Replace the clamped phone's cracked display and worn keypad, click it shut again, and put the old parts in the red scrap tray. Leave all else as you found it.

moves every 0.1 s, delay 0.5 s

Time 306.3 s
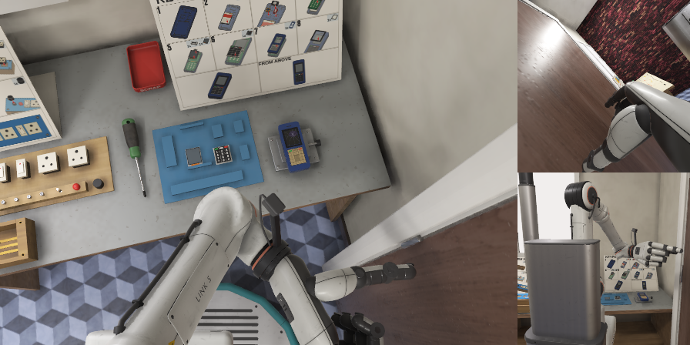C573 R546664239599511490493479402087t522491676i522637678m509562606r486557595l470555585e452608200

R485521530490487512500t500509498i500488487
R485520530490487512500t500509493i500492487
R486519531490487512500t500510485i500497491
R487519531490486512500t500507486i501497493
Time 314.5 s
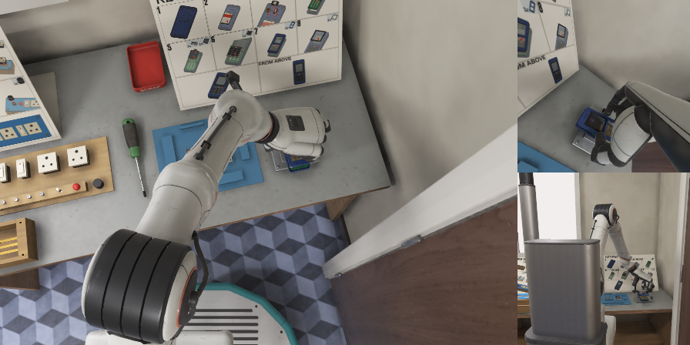C573 R517754340500600500598500522027t523532656i524598657m509564590r486561580l469559573e465623251

R523487491509500502500
R536492487510499503500
R545496484510499502500
R548501482509500502500
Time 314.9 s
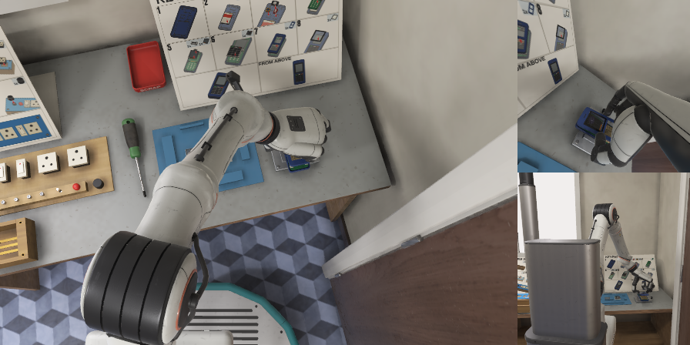C573 R517753339499600502598500522027t523532656i523598657m510564589r485561580l468559572e465623250

R548505483507500501500
R540515486504501500500
R525526492
R512530496
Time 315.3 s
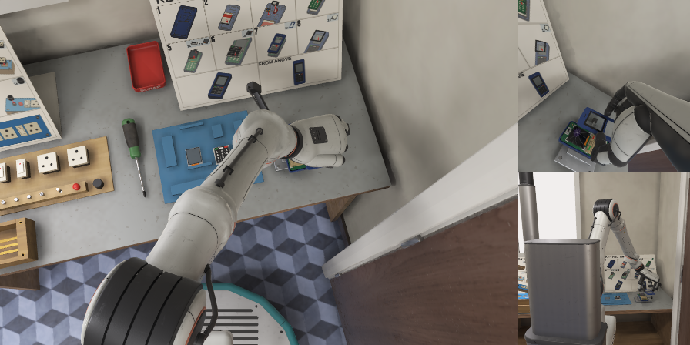C573 R529749336496599515597500523027t523532656i523598657m510564589r485561580l468559572e468619242

R504524499
R501517500
R500511500
R499505500
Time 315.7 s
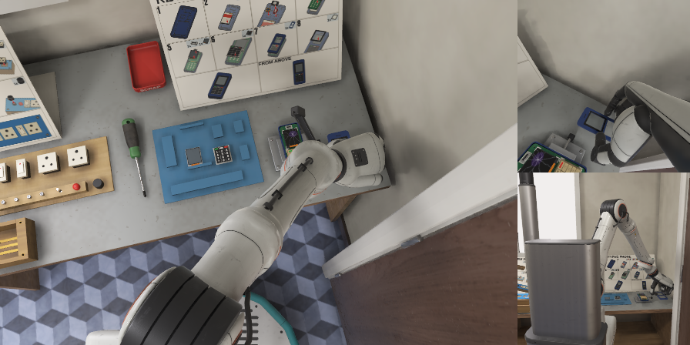C573 R547753330494597523597500523027t523532656i523598657m510564589r485561580l468559572e477620240

R499502499
Rt500507498i501493497
R500500499t500500501i500499500
R500499499t500499502i500501500
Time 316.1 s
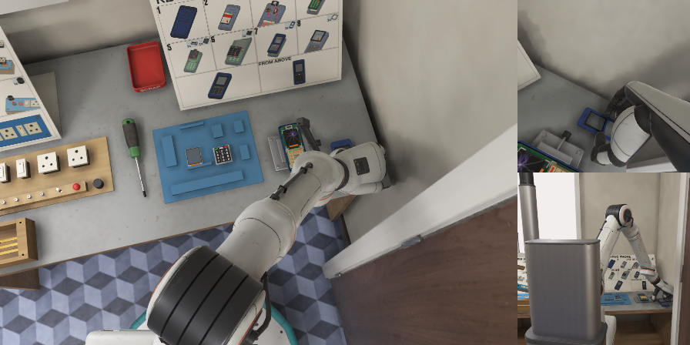C573 R549764330495597523597500523027t523532656i523598657m510564589r485561580l468559572e482624246

R500498499t499498504i500502500
R499497500t497498504i499504500m500500501r500500501l500500501
Rt499499502i499504502m500499507r500500504l500500504
Rt501501497m499497510r500499506l501499505
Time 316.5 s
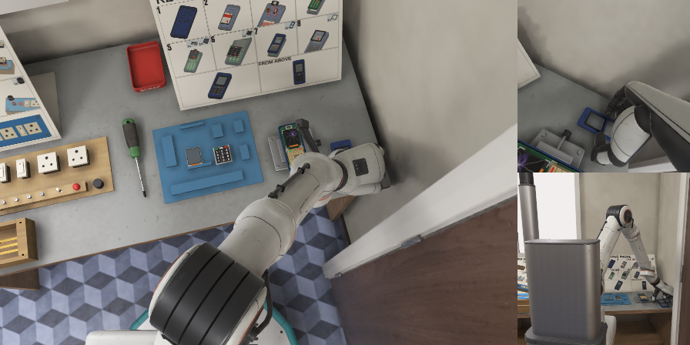C573 R549764330495597523597499522027t523532655i523598657m510564589r485561580l468559572e483625247

R500499499i500501501m499498511r501495506l501498505
Rt501500498m499500508r500497507l502496506
R500495499m500501505r500501505
R499488499r500501505l501499504
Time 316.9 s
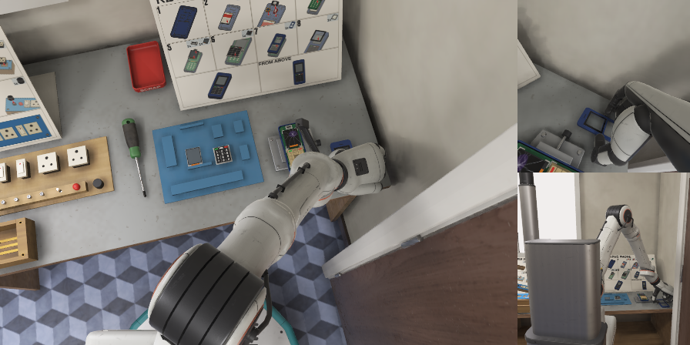C573 R549764330495597523597499522031t521530660i523601658m510564590r485561580l468559573e482625246

R497479501498500499500t501505498i501495497m500500502r500500504l501500503
R491471504495500498500m500500501
R479471509494500498500
R464478516494500499500i500496500
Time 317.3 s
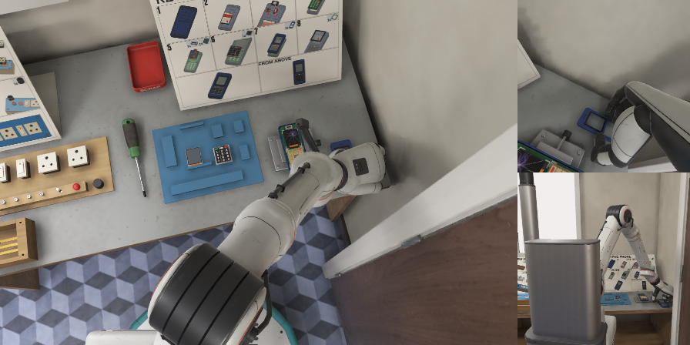C573 R549764330495597523597499522030t523531657i523603659m509562603r486557589l469555581e482625246

R453488520493500499500i500497500
R450496521492500499500t500501500
R452501521493500499500t500502499i500499499r500500499l500501500
R457505518493500499500t500504499i501497499m500500497r500500497l500501498
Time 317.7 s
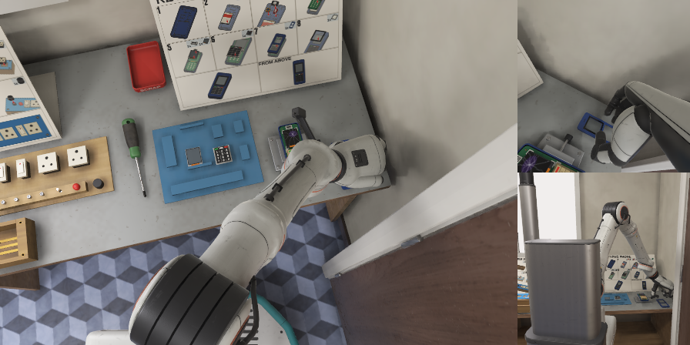C573 R547754331497598520598498522024t524535655i524598656m509562606r486558594l470555584e479622243

R467508514494499499500t500501500i500499500m500499500r500499500l500501500
R481512509495499499500t500502500i500498500m500500499r500500499l500500499
R493511504496500500500t500500501i500501501m500500502r500500501l500500501
R498506500r500500501
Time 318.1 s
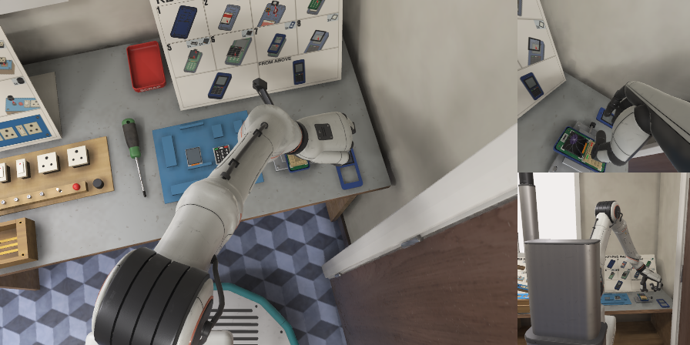C573 R528750339500600510598498521021t524536655i524596656m509562605r486558594l470555585e470620245

Rt500499500i500501500
hold
hold
R500503499
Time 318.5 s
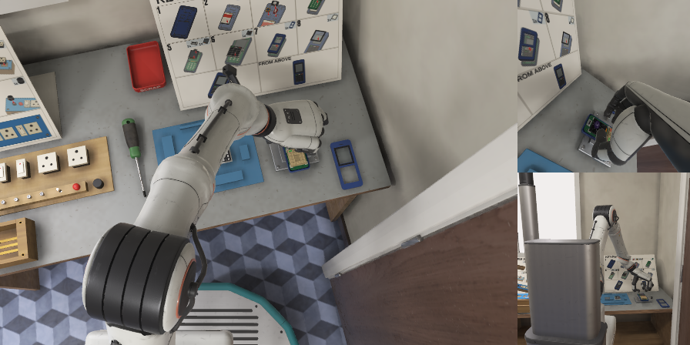C573 R516754344502600501598498522018t524539654i524594656m509561604r486557593l469556584e465624253

R500507499
R500509499
R500506499
R500503499
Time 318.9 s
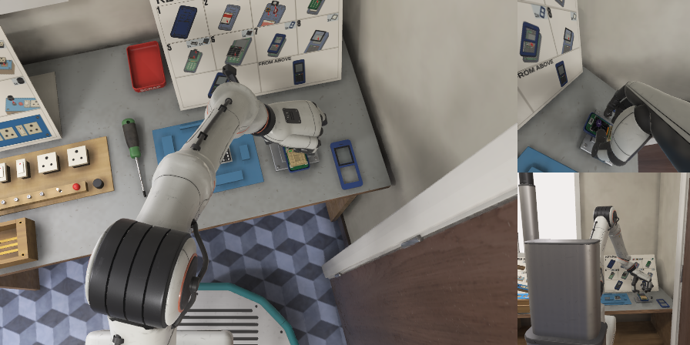C573 R516755344501600500598499521019t524538655i524595656m509562606r486557594l469556584e465625254

hold
hold
Rt500504500i500497500
Rt500506500i500495500
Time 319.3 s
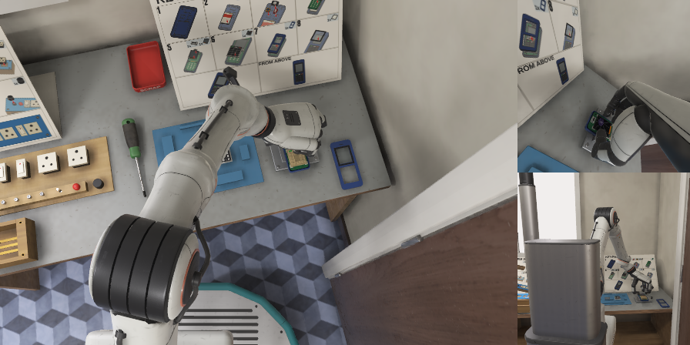C573 R516758344501600500598499521019t524538655i524595656m509562606r486557594l469556584e465626256

hold
Rt500500499i500499499l501500500
Rt501503498i501497498m500500497r500500498l501500498
Rt501506497i501494497m500499495r500500496l501501496
Rt501507498i501494498r500500496
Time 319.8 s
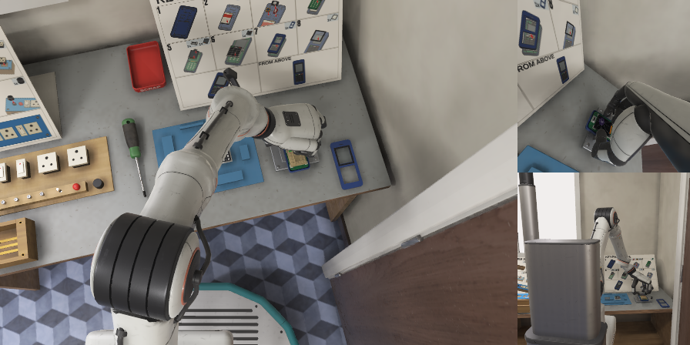C573 R516759344501600500598499521018t524539655i524594656m509562606r486557594l469556584e465627256

Rt501507498i501494498m500500495r500500496l501501496
Rm500500495r500500496l501501497
Rt501508497m500500496r500501496l501501497
Ri501494498m500500496r500501496l500501497
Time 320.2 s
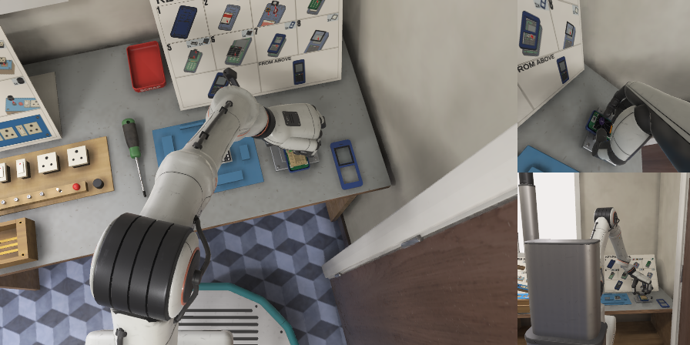C573 R516759344501600500598499521016t524540655i525592656m509562605r486557593l470556584e465627256

R500498499m500500496r500501496l500500497
Rm500500496r500501496l500501497
Rm500501497l500501497
Rm500502498r499502498
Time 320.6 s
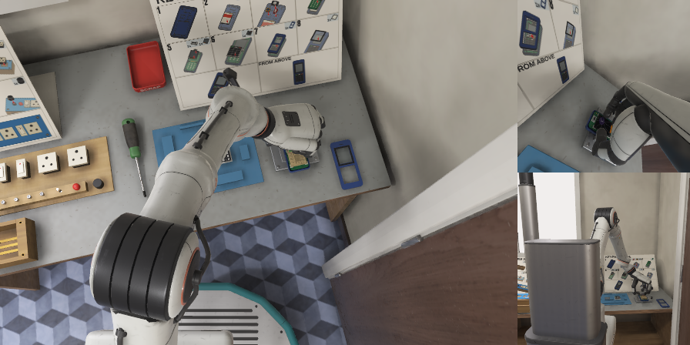C573 R516759344501600500598499521014t524541655i525591656m509561598r486557587l470557579e465627256

hold
R500493499m500502498r499502499
R498487499
R489483498500497499500
